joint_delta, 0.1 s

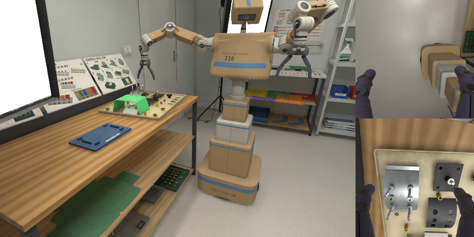R joints -5 116 -39 69 -55 39 -21, 174 -729 159, 0 0 -100, -9 100 0, 126, tips 0 -74 146, 0 74 147. L joints 144 34 -134 99 -75 39 -126, 385 333 286, 0 0 -100, 0 -100 0, 126, tips 0 75 146, 0 -74 147. Torso joints 498. Base. Camera 1598 260 485, -83 -41 -38, -43 90 -2

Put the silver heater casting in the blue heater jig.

R497500502499500501500500t500500500i500500500 L499498499498500501499500 B527490500
